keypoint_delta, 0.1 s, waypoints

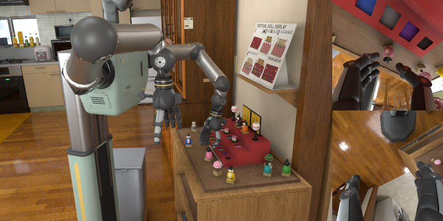R -15 358 901, 0 100 0, 36 0 93, 126, tips 0 -75 145, 23 74 147, 0 74 147, -23 74 147. L 198 626 1374, -21 98 -7, 56 6 -82, 37, tips 0 28 145, 23 -27 147, 0 -26 146, -23 -27 147. Base. Camera 727, -1 30 95, 100 4 0

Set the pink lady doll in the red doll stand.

R500500499 L503522501495499503500499495t500497500i500504499m500503500r500504499 B500500500
